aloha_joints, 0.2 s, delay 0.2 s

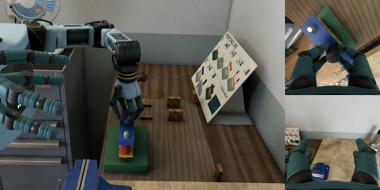R joints 16 63 71 143 -81 104 -60, 304 -346 500, 94 16 -29, 16 -99 -4, 112, tips 19 -66 131, 19 66 131, -19 66 131, -19 -66 131. L joints 78 45 -76 121 -95 98 32, 388 127 157, 0 0 -100, 74 -67 0, 22, tips 19 19 131, 19 -19 131, -19 -19 131, -19 19 131. Torso joints 705. Base. Camera 418 -717 704, 2 87 -48, 100 0 3
[1.358, 0.792, -1.333, 2.118, -1.653, 1.716, 0.564, 0.20, 0.019, 0.019, 0.131, 0.019, -0.019, 0.131, -0.019, -0.019, 0.131, -0.019, 0.019, 0.131, 0.280, 1.107, 1.241, 2.488, -1.419, 1.806, -1.040, 1.00, 0.019, -0.066, 0.131, 0.019, 0.066, 0.131, -0.019, 0.066, 0.131, -0.019, -0.066, 0.131, 0.705, 0.000, 0.000, 0.000]

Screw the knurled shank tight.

[1.332, 0.786, -1.306, 2.119, -1.671, 1.734, 1.669, 0.11, 0.019, 0.013, 0.131, 0.019, -0.014, 0.131, -0.019, -0.014, 0.131, -0.019, 0.014, 0.131, 0.279, 1.105, 1.241, 2.489, -1.420, 1.807, -1.040, 1.00, 0.019, -0.066, 0.131, 0.019, 0.066, 0.131, -0.019, 0.066, 0.131, -0.019, -0.066, 0.131, 0.705, 0.000, 0.000, 0.000]
